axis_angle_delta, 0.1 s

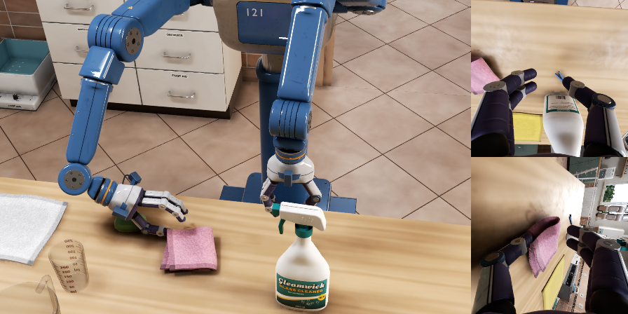R 635 -149 53, -3 87 -49, -2 48 87, 54, tips 0 -36 146, 12 35 147, -12 35 147. L 624 111 126, 0 0 -100, 0 100 0, 40, tips 0 30 145, 12 -28 147, -12 -28 147. Camera 1586 227 1113, -73 -17 -66, -19 98 -5

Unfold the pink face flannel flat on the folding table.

right position: 0.0 1.1 0.2; rotation: -0.07 -0.86 0.51 0.3; gripper: 5.5; thumb: 0.0 0.0 0.0; index: 0.0 0.1 0.0; middle: 0.0 0.0 0.0
left position: 0.0 0.0 0.0; gripper: 4.0; thumb: 0.0 0.0 0.0; index: 0.0 0.0 0.0; middle: 0.0 0.0 0.1
